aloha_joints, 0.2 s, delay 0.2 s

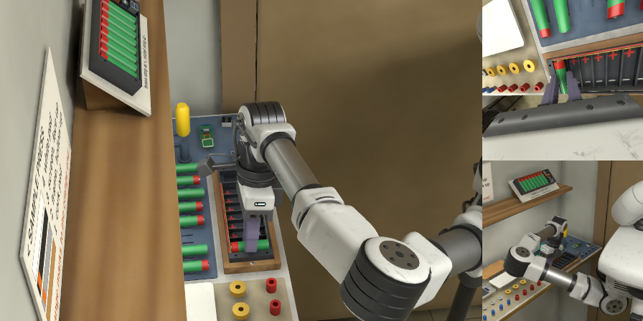R joints -30 112 83 120 77 98 -78, 612 -170 37, 16 23 -96, -19 -95 -26, 17. Torso joints 477. Camera 899 635 1021, -23 -69 -68, -95 32 0
[-0.530, 1.949, 1.454, 2.099, 1.347, 1.712, -1.354, 0.15, 0.477]

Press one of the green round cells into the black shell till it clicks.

[-0.530, 1.948, 1.456, 2.099, 1.348, 1.711, -1.354, 0.29, 0.477]
